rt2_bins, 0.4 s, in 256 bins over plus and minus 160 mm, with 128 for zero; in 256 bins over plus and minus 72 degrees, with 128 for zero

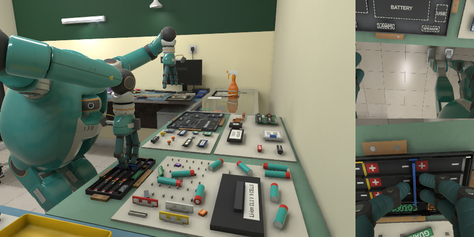R 420 -248 32, -1 0 -100, 0 100 0, 11, tips 0 -15 145, 12 14 146, -12 14 146. L 367 313 203, 0 0 -100, 0 -100 0, 126, tips 0 75 145, 12 -74 147, -12 -74 147. Base. Camera 767 -859 327, -29 93 -24, 96 29 -2

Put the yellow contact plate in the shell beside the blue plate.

0 151 106 153 128 128 128 232 128 128 128 128 128 128 128 128 128 128 128 128 128 128 128 0 128 128 128 128 128 128 128 128 128 128 128 128
